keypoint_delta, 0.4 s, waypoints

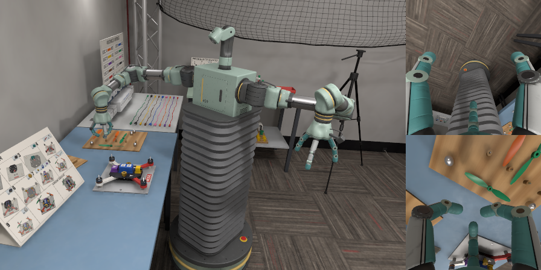R -510 720 1505, 0 100 0, 100 0 0, 33, tips 0 -29 134, 19 11 132, -19 11 132. L 451 506 983, 0 100 0, -53 0 -85, 142, tips 0 82 147, 71 -41 147, -71 -41 147. Base. Camera 810, 3 41 91, 100 -6 0

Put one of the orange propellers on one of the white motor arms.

R424524653505499500496499499t500506498i502501501m497501501 L500500500 B500500500
